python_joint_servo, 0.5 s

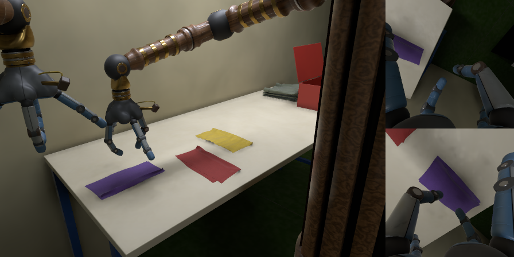R joints 3 76 -102 83 77 -76 -7, 606 170 121, 0 0 -100, -1 100 0, 50, tips 0 -35 179, 140 0 163, 0 35 179, -146 0 158. L joints 88 89 -99 127 83 -83 23, 483 460 278, 0 0 -100, -96 29 0, 30, tips 0 25 179, 146 0 158, 0 -25 179, -146 0 158. Torso joints 453. Base. Camera -215 594 533, 70 -62 -36, -68 -74 -4
right.servo_j([0.053, 1.325, -1.787, 1.446, 1.348, -1.332, -0.130])
right.gripper.move(0.050)
right.move_thumb(0.000, -0.035, 0.179)
right.move_index(0.140, 0.000, 0.163)
right.move_middle(0.000, 0.035, 0.179)
right.move_ring(-0.146, 0.000, 0.158)
left.servo_j([1.536, 1.559, -1.734, 2.223, 1.455, -1.446, 0.401])
left.gripper.move(0.030)
left.move_thumb(0.000, 0.025, 0.179)
left.move_index(0.146, 0.000, 0.158)
left.move_middle(0.000, -0.025, 0.179)
left.move_ring(-0.146, 0.000, 0.158)
torso.move(0.453)
base.move(0.000, 0.000, 0.000)

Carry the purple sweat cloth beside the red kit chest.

right.servo_j([-0.011, 1.250, -1.817, 1.314, 1.307, -1.260, -0.169])
right.gripper.move(0.052)
right.move_thumb(0.000, -0.036, 0.179)
right.move_index(0.146, 0.000, 0.157)
right.move_middle(0.000, 0.036, 0.179)
left.move_thumb(0.000, 0.026, 0.179)
left.move_index(0.146, 0.000, 0.157)
base.move(0.000, 0.000, -0.001)
